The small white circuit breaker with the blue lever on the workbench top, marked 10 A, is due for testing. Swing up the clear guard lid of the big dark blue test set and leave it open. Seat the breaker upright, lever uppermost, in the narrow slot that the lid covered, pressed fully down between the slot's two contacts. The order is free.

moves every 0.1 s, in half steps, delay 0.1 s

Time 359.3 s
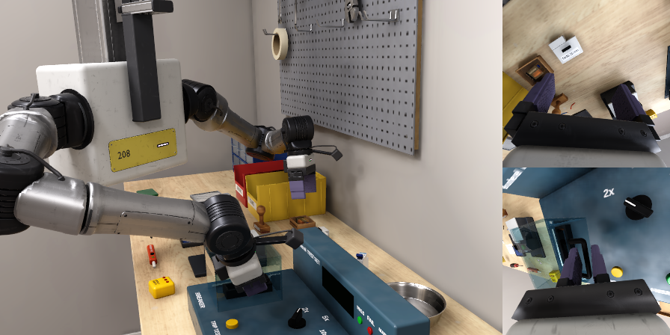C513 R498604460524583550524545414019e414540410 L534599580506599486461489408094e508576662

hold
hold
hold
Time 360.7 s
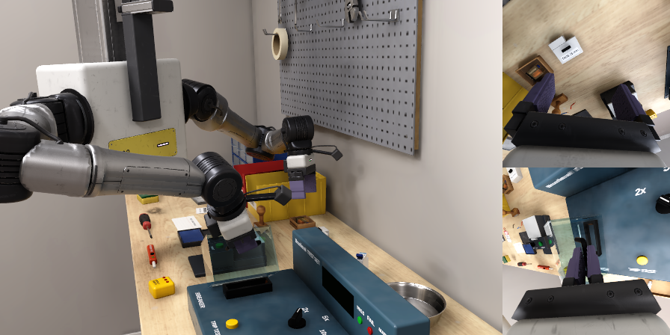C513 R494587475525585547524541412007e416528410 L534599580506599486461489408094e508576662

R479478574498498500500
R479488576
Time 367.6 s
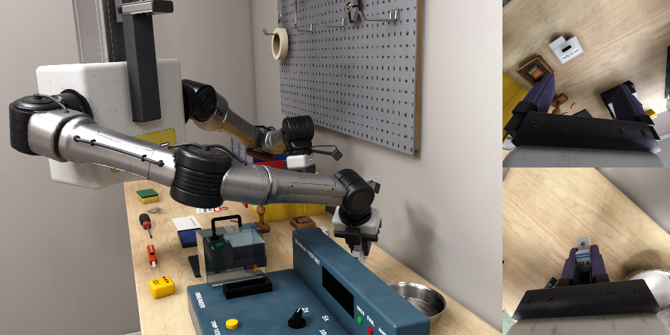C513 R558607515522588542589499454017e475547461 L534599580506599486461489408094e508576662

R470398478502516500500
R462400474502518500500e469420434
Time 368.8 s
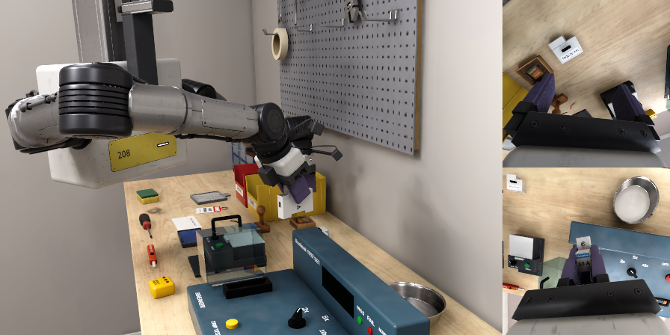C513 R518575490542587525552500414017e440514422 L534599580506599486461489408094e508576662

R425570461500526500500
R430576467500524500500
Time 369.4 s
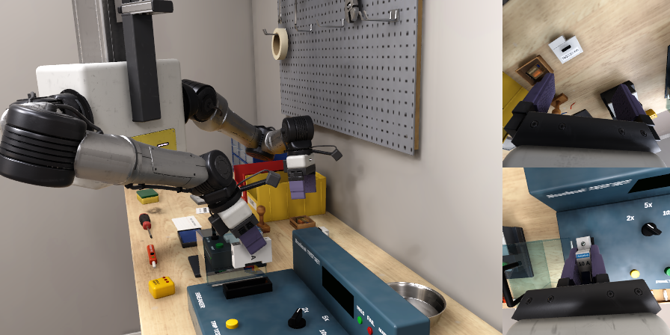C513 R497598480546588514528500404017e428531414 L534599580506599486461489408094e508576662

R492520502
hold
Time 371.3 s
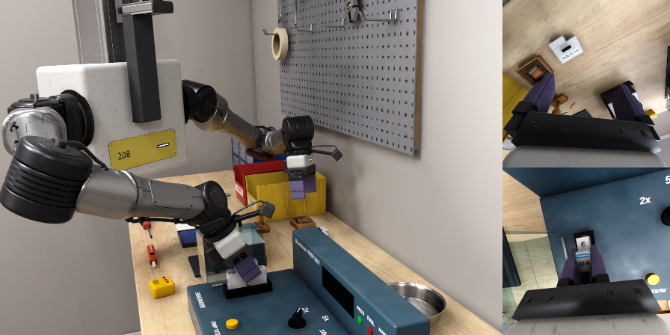C513 R496609481546588512527499404017e429539415 L534599580506599486461489408094e508576662

hold
hold
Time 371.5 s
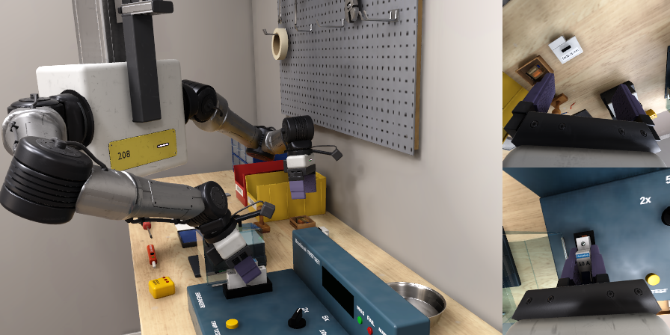C513 R496609481546588513527500404017e429539415 L534599580506599486461489408094e508576662

R500500502
hold
hold
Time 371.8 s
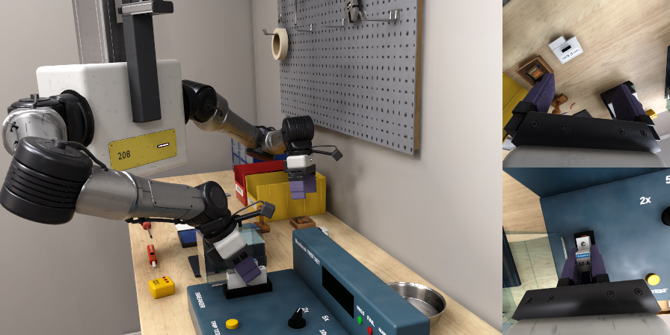C513 R496609481546588512527499404017e429539415 L534599580506599486461489408094e508576662

R500500500
hold
R500500500500500500516
hold
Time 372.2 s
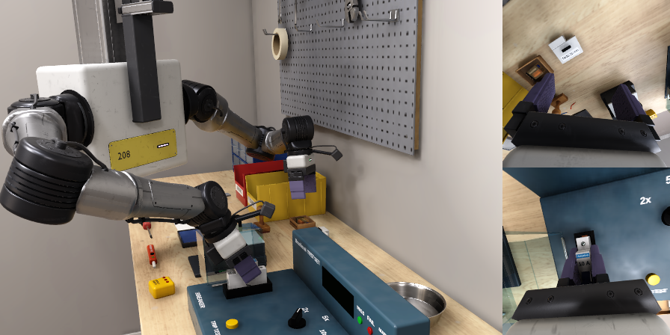C513 R496609481546588512527499404017e429539415 L534599580506599486461489408094e508576662

hold
hold
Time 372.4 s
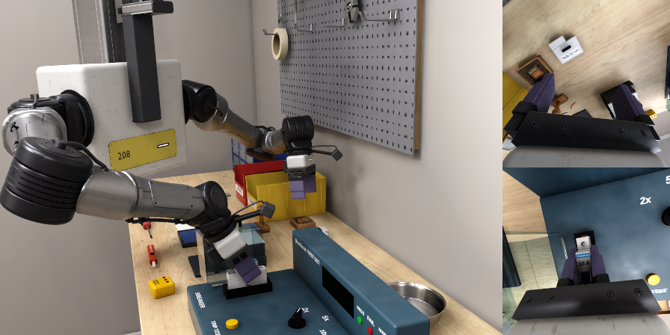C513 R496609481546588512527499404026e429539415 L534599580506599486461489408094e508576662

hold
hold
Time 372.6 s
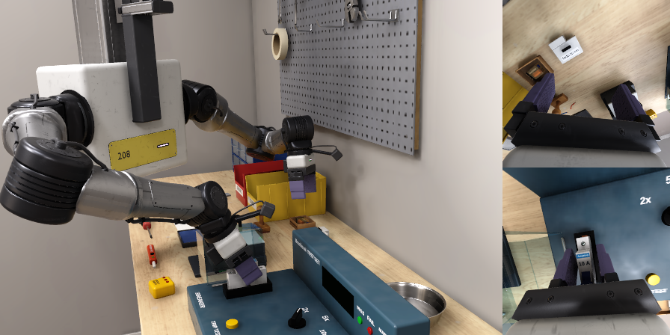C513 R496609481546588512527499404033e429539415 L534599580506599486461489408094e508576662

R498492500
R496478498
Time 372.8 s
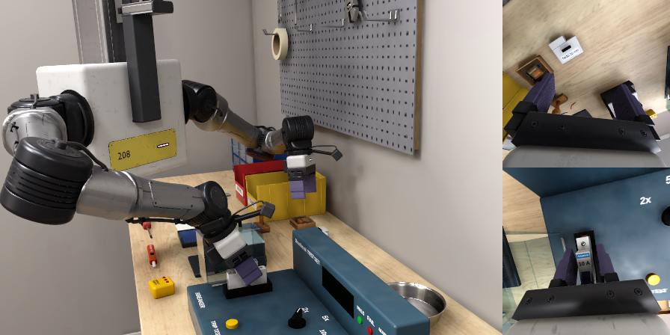C513 R496609481546588512527499404033e428539414 L534599580506599486461489408094e508576662

R492452494
R490426490e480444488
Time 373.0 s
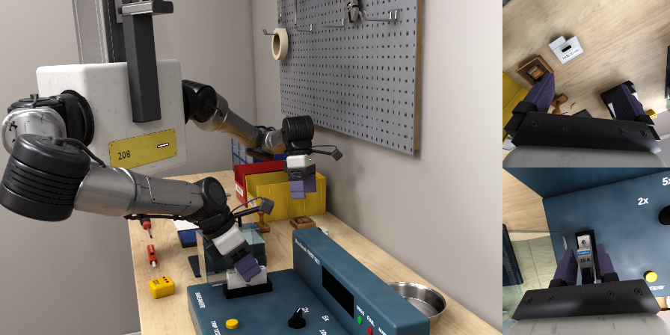C513 R495604481546588512527499404033e427536414 L534599580506599486461489408094e508576662

R488412488e476432490
R488408488e472432492
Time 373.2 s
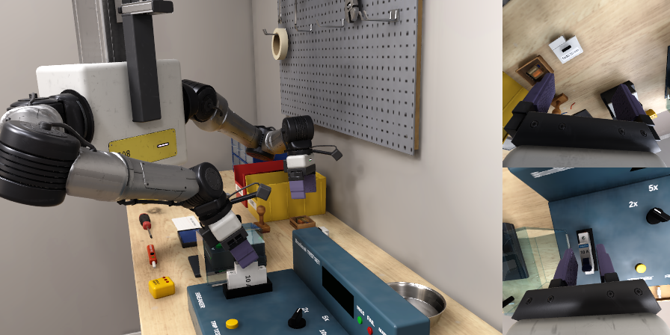C513 R494595479547588512527499404033e425529413 L534599580506599486461489408094e508576662

R488422490e472444494
R488442492e476456496
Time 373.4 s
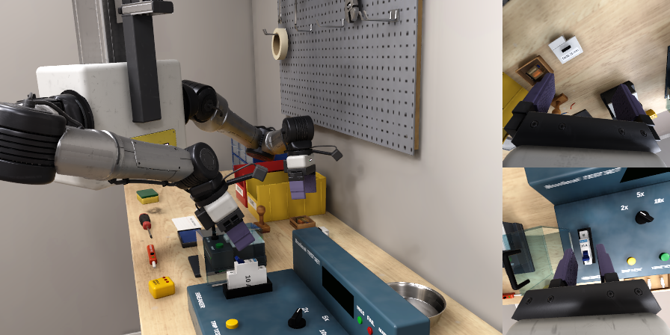C513 R492586478546588512527499404033e421522412 L534599580506599486461489408094e508577662

R492466496
hold
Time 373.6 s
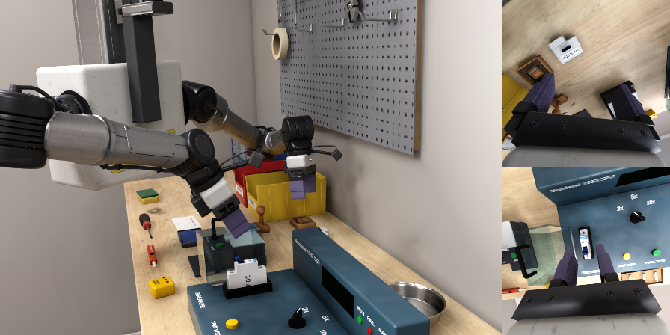C513 R491582478546588512527499404033e420519412 L534599580506599486461489408094e508577662

hold
hold
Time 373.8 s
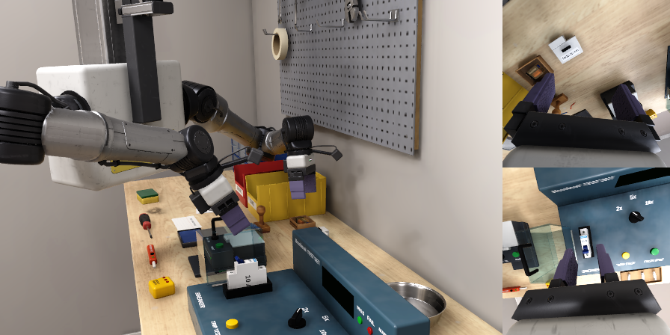C513 R491582478546588512527499404033e419519412 L534599580506599486461489408094e508577662

R500500500
hold
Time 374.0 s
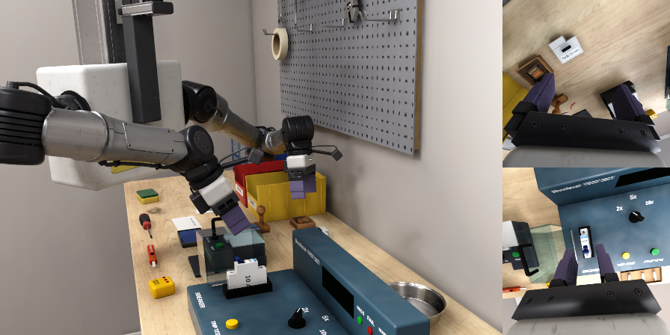C513 R491582478546588512527499404033e420519412 L534599580506599486461489408094e508577662

hold
hold
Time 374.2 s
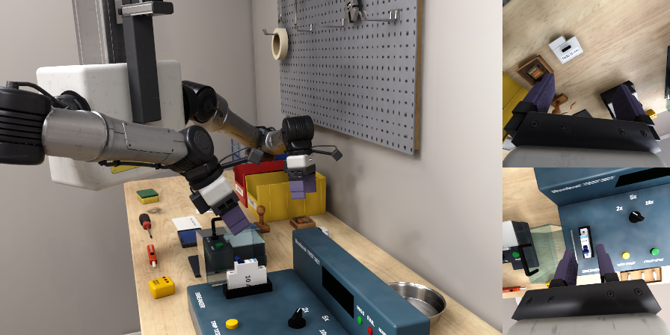C513 R491582478546588512527499404033e420519412 L534599580506599486461489408094e508577662

hold
hold
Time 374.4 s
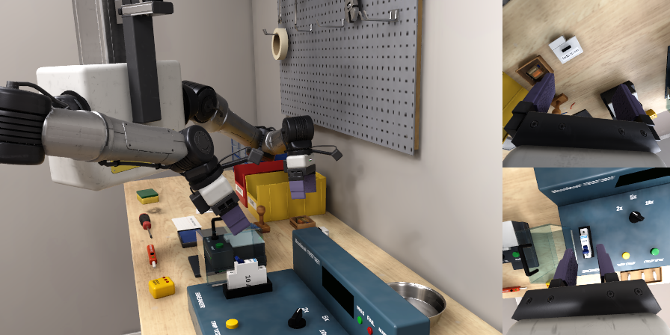C513 R491582478546588512527499404033e419519412 L534599580506599486461489408094e508577662

hold
hold
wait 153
done
